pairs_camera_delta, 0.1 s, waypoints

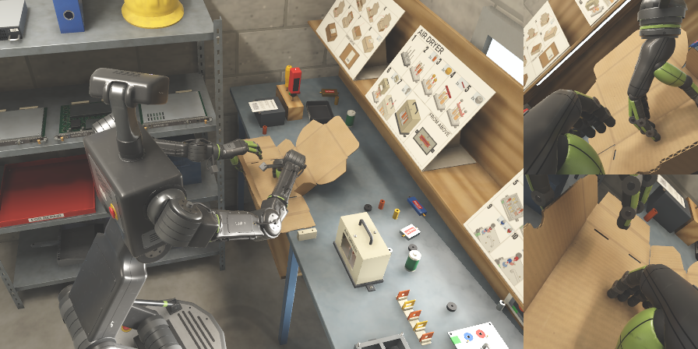R 65 30 1841, -4 73 68, -22 -67 71, 75, tips 15 2 124, 20 90 126, 4 95 125, -12 95 122, -27 95 107. L -38 -46 1830, 54 46 70, -76 62 19, 68, tips 14 -1 124, 21 -84 126, 4 -84 125, -12 -85 122, -27 -87 110. Base. Camera 2121, 4 -74 -67

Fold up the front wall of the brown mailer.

R: position x=+0 y=+14 z=+6 rotation rx=-1.1 ry=-0.1 rz=+0.2 grip=+2 thumb thumb_x=-1 thumb_y=-1 thumb_z=+0 index index_x=+0 index_y=+2 index_z=+0 middle middle_x=+0 middle_y=-1 middle_z=+0 ring ring_x=+0 ring_y=+0 ring_z=+0 little little_x=+0 little_y=+1 little_z=-1 | L: position x=+17 y=-6 z=+3 rotation rx=-1.4 ry=-2.2 rz=+2.6 grip=-16 thumb thumb_x=+2 thumb_y=-12 thumb_z=+1 index index_x=+0 index_y=+0 index_z=+0 middle middle_x=+0 middle_y=+0 middle_z=+0 ring ring_x=+0 ring_y=+0 ring_z=+0 little little_x=+0 little_y=-1 little_z=-1 | base forward=+0 left=+0 turn_left=+0.0
